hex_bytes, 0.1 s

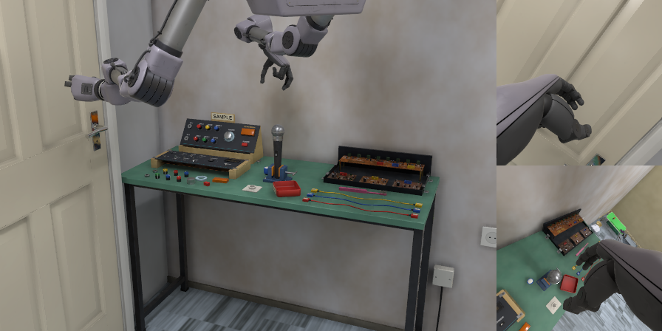R 91 352 2048, -26 97 3, 96 26 -13, 69, tips 15 5 125, 24 88 126, 5 89 125, -11 40 66, -27 38 60. L -532 301 1779, -27 19 94, 95 19 24, 39, tips 15 -20 124, 23 -74 125, 5 -74 125, -11 -40 66, -27 -38 60. Base. Camera 744, 0 31 95, 100 1 0

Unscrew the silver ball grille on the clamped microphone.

80080080080080080047F8008008008008008008008008008008008008008008008758F97DC6778598D297F800800800800800800800800800800800800800800800800800800
